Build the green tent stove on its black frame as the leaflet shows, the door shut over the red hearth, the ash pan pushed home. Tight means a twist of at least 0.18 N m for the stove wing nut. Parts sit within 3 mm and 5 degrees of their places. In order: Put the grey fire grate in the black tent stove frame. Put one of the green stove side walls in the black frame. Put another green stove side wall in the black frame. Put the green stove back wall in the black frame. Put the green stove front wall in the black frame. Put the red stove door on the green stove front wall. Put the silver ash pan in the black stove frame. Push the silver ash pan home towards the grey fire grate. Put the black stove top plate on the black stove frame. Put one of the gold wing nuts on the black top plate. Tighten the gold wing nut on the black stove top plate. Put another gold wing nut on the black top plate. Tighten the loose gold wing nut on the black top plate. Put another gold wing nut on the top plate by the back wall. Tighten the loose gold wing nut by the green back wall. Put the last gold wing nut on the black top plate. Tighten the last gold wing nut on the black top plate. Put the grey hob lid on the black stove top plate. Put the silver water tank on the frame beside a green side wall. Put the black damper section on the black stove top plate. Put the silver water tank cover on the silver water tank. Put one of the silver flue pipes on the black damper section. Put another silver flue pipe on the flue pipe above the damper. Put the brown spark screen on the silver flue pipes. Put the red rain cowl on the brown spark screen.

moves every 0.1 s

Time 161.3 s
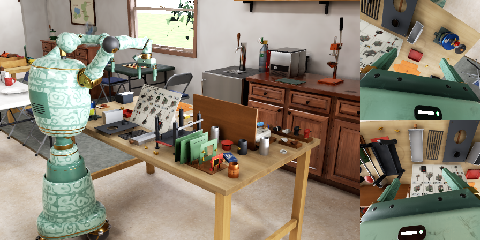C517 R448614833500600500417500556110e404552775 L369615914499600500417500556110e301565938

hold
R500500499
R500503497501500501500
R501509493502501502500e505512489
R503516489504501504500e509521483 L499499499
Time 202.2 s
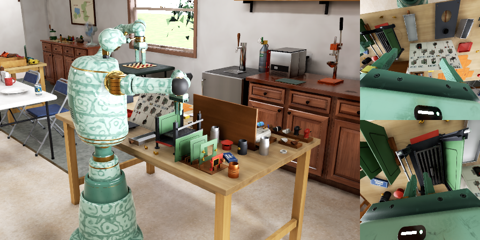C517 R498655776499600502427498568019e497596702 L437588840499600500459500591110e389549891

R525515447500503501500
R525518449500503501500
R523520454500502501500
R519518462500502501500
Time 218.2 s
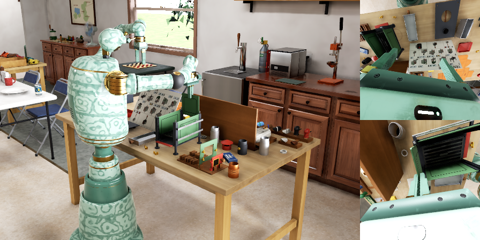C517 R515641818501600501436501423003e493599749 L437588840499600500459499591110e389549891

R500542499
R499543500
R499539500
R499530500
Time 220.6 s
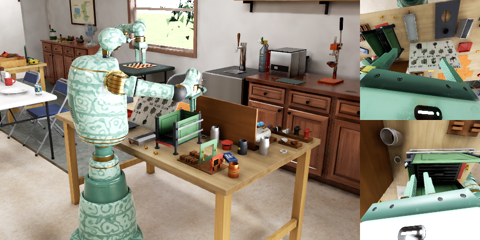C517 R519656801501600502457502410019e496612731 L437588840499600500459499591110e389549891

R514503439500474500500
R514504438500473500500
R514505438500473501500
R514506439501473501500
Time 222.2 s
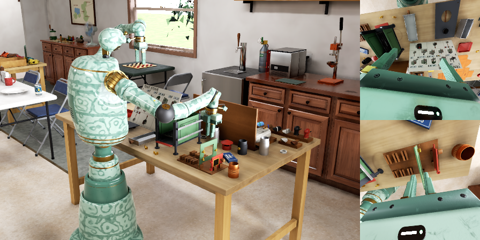C517 R538667720496600505570506428019e480622677 L437588840499600500459499591110e389549891

hold
hold
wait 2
R499507500
R499515500
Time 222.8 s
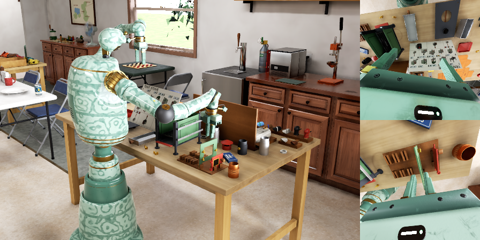C517 R538669720496600504570506428019e480622677 L437588840499600500459499591110e389549891

R498521500
R498522500500500501500
R499520500
R499516500
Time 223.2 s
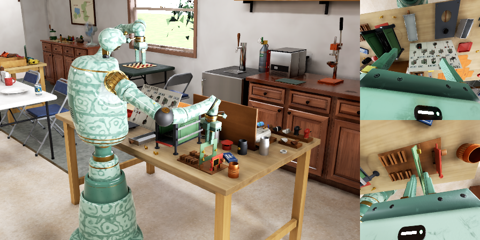C517 R537678721495600504570507428019e479626678 L437588839499600500459499591110e389549891

R499509500
hold
hold
R500499500
R500499500500500499481
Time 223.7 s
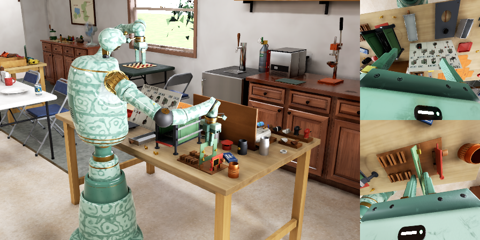C517 R537679720495600504570507428019e479627678 L437588839499600500459499591110e389549891

hold
R499499500500500500500
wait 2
R500500500
R500498500
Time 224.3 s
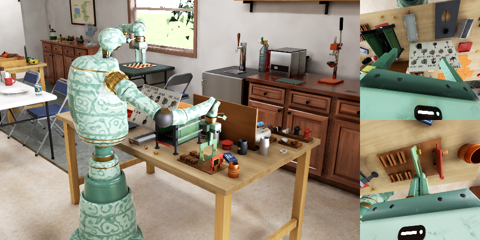C517 R537679721496600504570506428003e479627678 L437588839499600500459499591110e389549891

R500492500
R500484499
R500475499
R497469501500501500500
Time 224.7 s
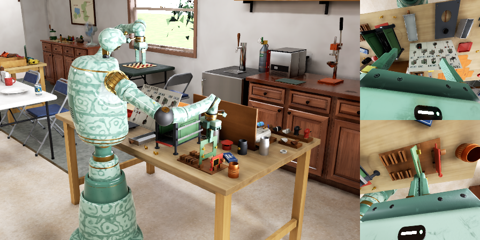C517 R537673720496600505570506429003e479625677 L437588839499600500459499591110e389549891

R488468507500507500500
R478471514500514500500
R468470520499521500500
R460468524499524500500
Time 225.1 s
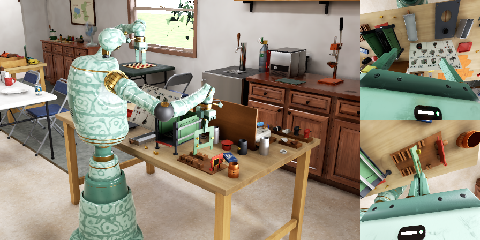C517 R529660726497600504555505417003e479617673 L437588839499600500459499591110e389549891

R457467527499526500500
R457467527499526500500
R457467527499526500500
R456466527500526500500
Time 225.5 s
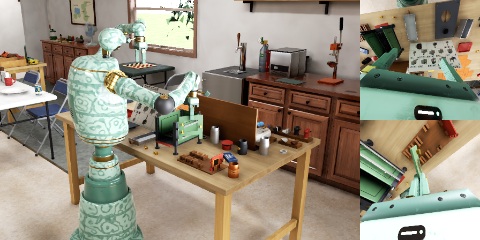C517 R511646737500600503521503402003e480608671 L437588839499600500459499591110e389549891

R457467527500526501500
R457467527499526501500
R457467528499526501500
R458468530499526501500
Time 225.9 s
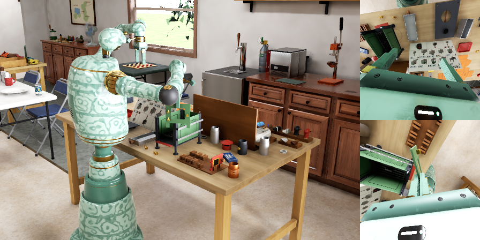C517 R494633748501600502484502401003e486598677 L437588839499600500459499591110e389549891

R461472536499527501500
R467478541499526501500
R477488543500523501500
R486497543500520501500
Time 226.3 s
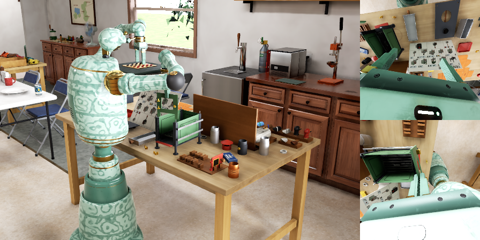C517 R480624764500600500449500414003e494585694 L437588840499600500459499591110e389549891

R493501534500515500500
R496502523500511500500
R498501512
hold
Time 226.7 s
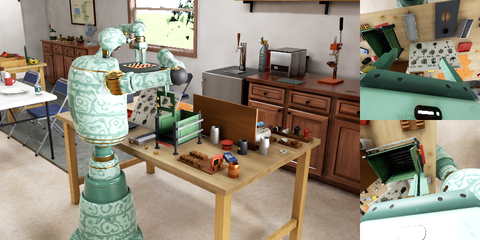C517 R478625774500600499436499423003e496582705 L437588840499600500459499591110e389549891

hold
hold
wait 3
R500503499
R500508498501500500500e501511498
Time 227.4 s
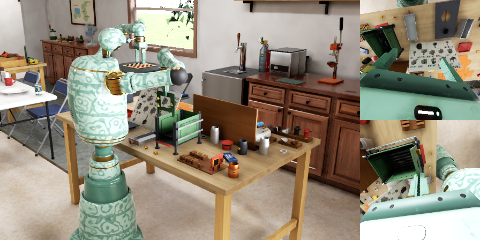C517 R478625774500600500436500423003e496583705 L437588840499600500459499591110e389549891

R499510498
R499510498
R499511499
R499512500
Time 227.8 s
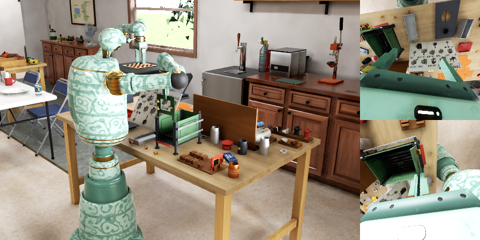C517 R478630774500600501436500423003e497587704 L437588840499600500459499591110e389549891

R500513500
R500515499
R500522499
R499530500
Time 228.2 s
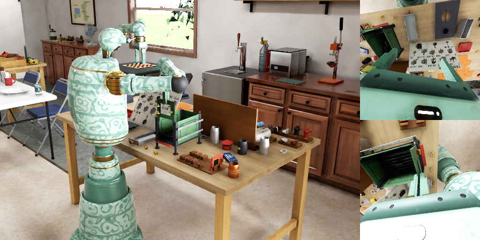C517 R478637774500600501436500423003e497593704 L437588840499600500459499591110e389549891

R499537500
R500542500e497537499
R500543499e495538498
R499540499e495530496
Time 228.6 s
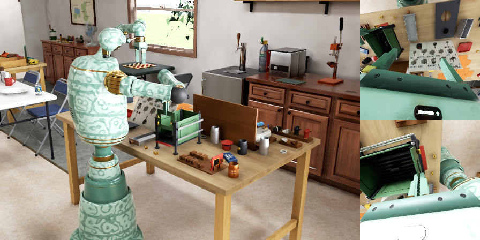C517 R478655774499600501436500423003e496607703 L437588840499600500459499591110e389549891

R499530499e495522498
R500521500
R500514500
R499511500
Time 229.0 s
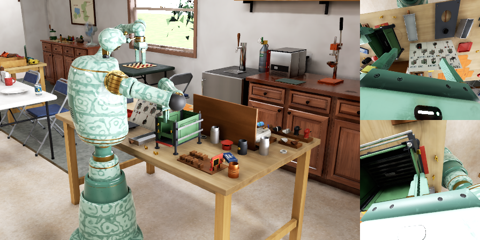C517 R478665774500600501436501423003e494615702 L437588840499600500459499591110e389549891

R499506500
hold
hold
R500501500500500500527
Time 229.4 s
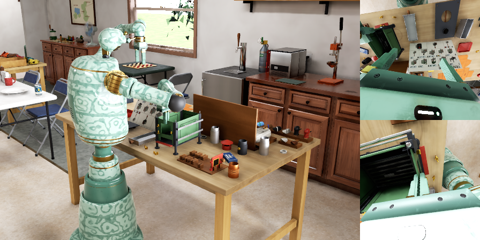C517 R478667774500600501436501423003e494616702 L437588839499600500459499591110e389549891

hold
hold
hold
R499495499
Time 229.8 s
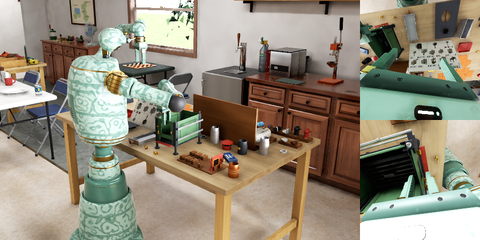C517 R478667774500600501436501423030e494616702 L437588840499600500459499591110e389549891

R499487499
R501478499
R503471498
R510471492
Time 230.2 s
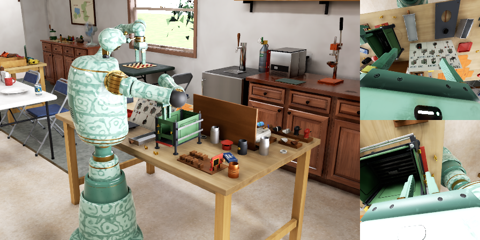C517 R479657773500600501436501423030e495610702 L437588840499600500459499591110e389549891

R521477483500501500500
R533486473500502501500
R542494465500502501500
R547504461
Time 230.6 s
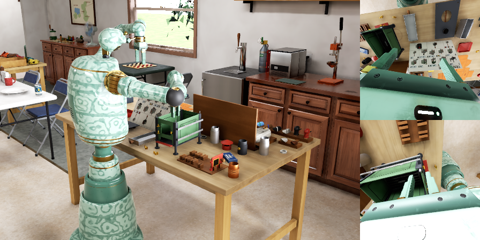C517 R494652761499600502434501425030e492605690 L437588839499600500459499591110e389549891

R547514461500502500500
R548520462500502500500
R547523463500502500500
R547524462500502500500
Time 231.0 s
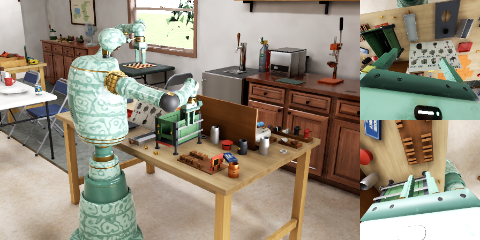C517 R514661745498600502432500427030e486608678 L437588840499600500459499591110e389549891

R546524462500502500500
R547524462
R547524462500502499500
R546524463501502499500
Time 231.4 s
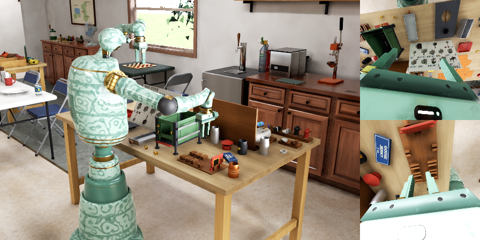C517 R534671729497600503430500428030e483612676 L437588839499600500459499591110e389549891

R546524464501502499500
R545524465500502499500
R541522468
R533517474500501499500
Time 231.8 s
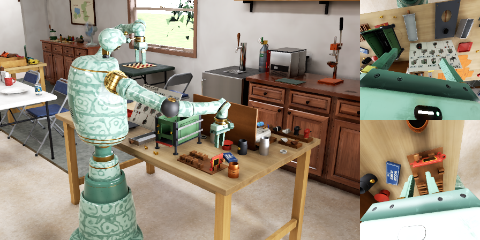C517 R552680715497600504429500430030e486616683 L437588839499600500459499591110e389549891

R523512482
R513507490499501499500
hold
hold
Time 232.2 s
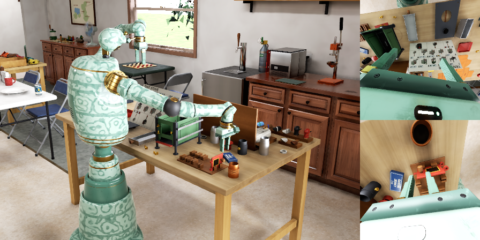C517 R557683711497600504428500431030e489618689 L437588840499600500459499591110e389549891

R500500501
R500500500500500500500
hold
hold
hold
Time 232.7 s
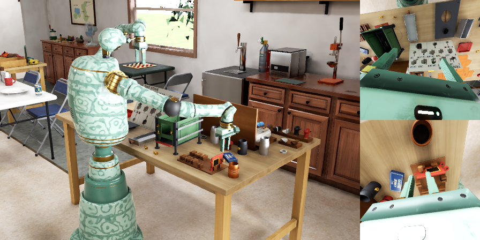C517 R557683711497600503428500431030e489618689 L437588839499600500459499591110e389549891

R499506501500500500504
R499514501
R499523500
R499528500501499500500
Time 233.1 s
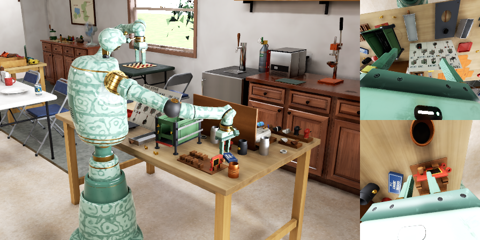C517 R557689711497600504428500431034e489620691 L437588840499600500459499591110e389549891

R498526500
R498522500
R499517501
R499514500
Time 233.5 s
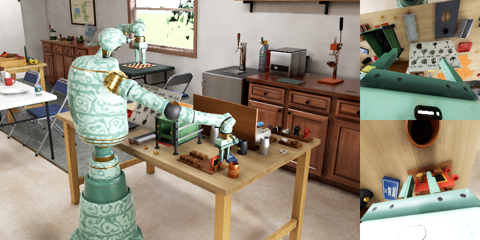C517 R556699711497600504428501430034e489624695 L437588839499600500459499591110e389549891

R499508500
hold
hold
R500499500
hold
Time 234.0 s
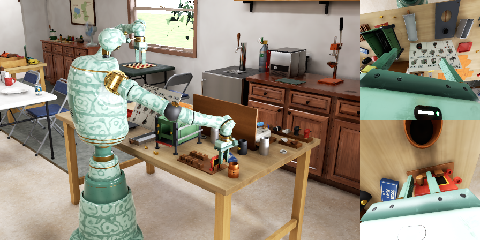C517 R556701711497600504428501430034e489625696 L437588839499600500459499591110e389549891

R500499500500500500466
hold
hold
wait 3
R500498500
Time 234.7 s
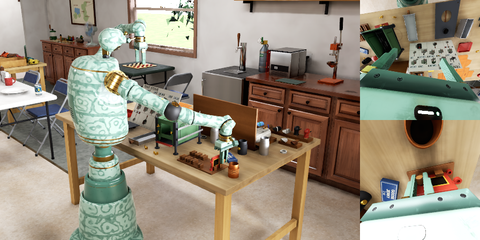C517 R556701711497600504428501430017e489625696 L437588839499600500459499591110e389549891

R500493500
R500485500
R500477499
R500470499500502500500
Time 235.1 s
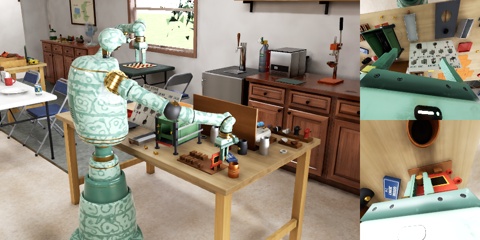C517 R556695711497600504428501430017e489623693 L437588839499600500459499591110e389549891

R499470501500513500500
R499472503499525500500
R498473505499534500500
R497473506499538500500
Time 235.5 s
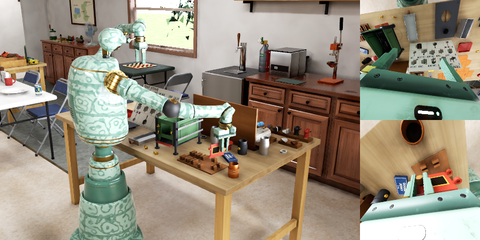C517 R556683712499600504410501456017e488618687 L437588839499600500459499591110e389549891

R497474506499538500500
R497477506499534501500
R498483504499526501500
R499488503499518500500
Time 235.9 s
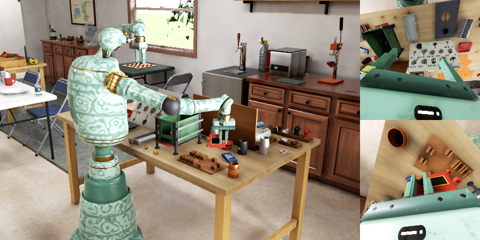C517 R555674714500600502400500503017e488614685 L437588839499600500459499591110e389549891

R499493501500509500500
hold
hold
hold
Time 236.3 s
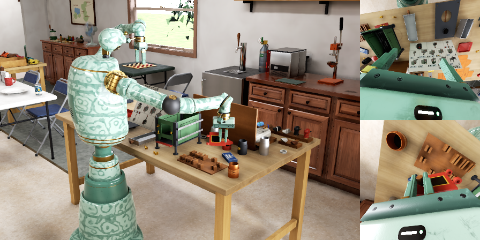C517 R555672715501600502401500511017e488614684 L437588839499600500459499591110e389549891

hold
B497503500
B493508500
B487514500
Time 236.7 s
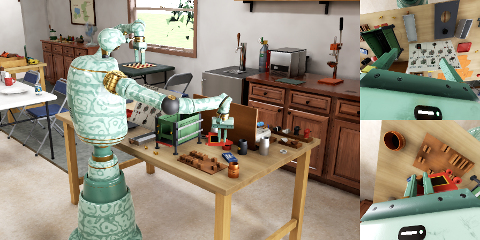C517 R553673716500600502401500511017e486614685 L435588840499600501459499591110e387549892

B482519500
B477524500
B474529500
B470533501
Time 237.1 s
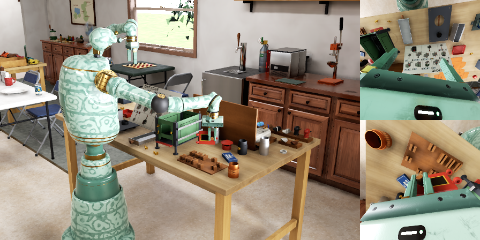C517 R539672721500600502401500511017e474614690 L422588846499600501459499591110e375549897

B467536501
B464538500
B463539500
B462540500
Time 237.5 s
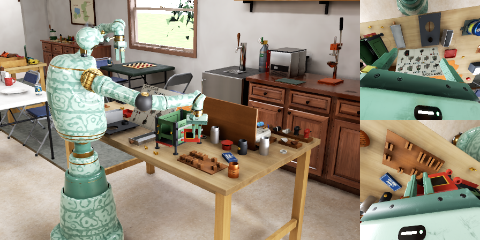C517 R518672730500600502401500511017e454614699 L401588855499600500459499591110e355549906

B463540501
B464539501
B466537500
B468535500
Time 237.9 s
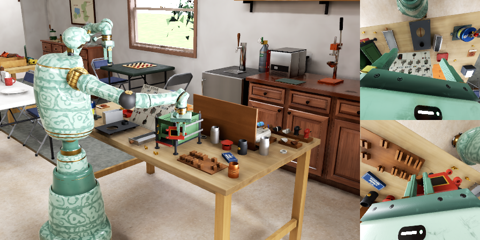C517 R498672740501600502401500511017e433614708 L380588864499600500459500591110e333549915

B471531500
B474527501
B479523500
B484518500
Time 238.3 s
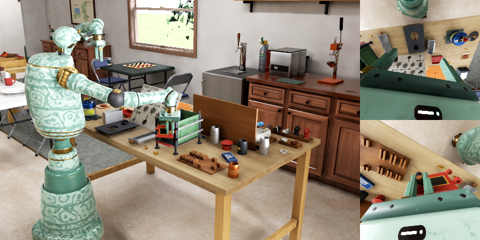C517 R484672746501600502401500511017e418614714 L366588870500600500459500591110e318549921

B488513500
B493507500
hold
hold
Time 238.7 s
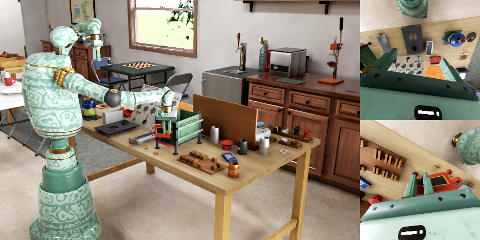C517 R481672747501600502401500511017e414614716 L362588871500600500459499591110e314549923

hold
hold
R499498501
hold
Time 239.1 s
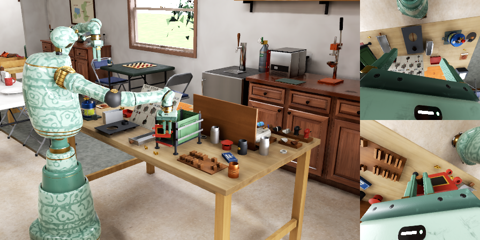C517 R481672747501600502401500511017e414614716 L363588871499600500459499591110e314549923

hold
hold
hold
R499499500
R499499501500501500500
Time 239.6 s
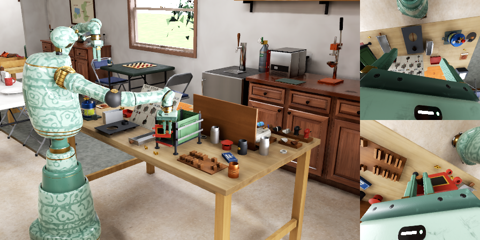C517 R481672747501600502401500511017e414614716 L363588871499600500459499591110e314549923

R499499503500505500500
R497498507500510500500
R495498513499518500500
R493498518499525501500
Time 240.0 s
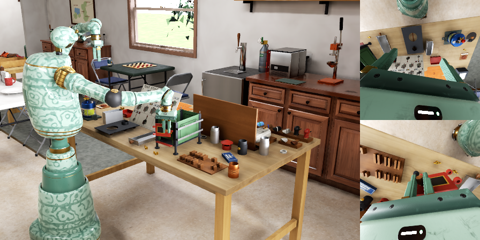C517 R480672751501600501405501530017e414613717 L363588871499600500459499591110e314549923

R492497521499528501500
R492497521499527501500
R494498516500521500500
R496499510500515500500
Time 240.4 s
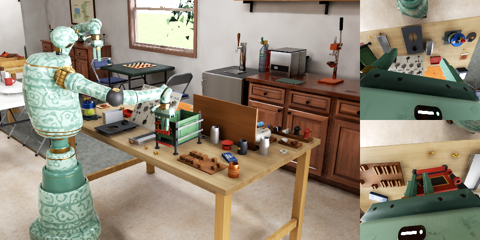C517 R477671759500600500421500561017e415613719 L363588871499600500459499591110e314549923

R498499504
hold
R499498500500501500500
hold
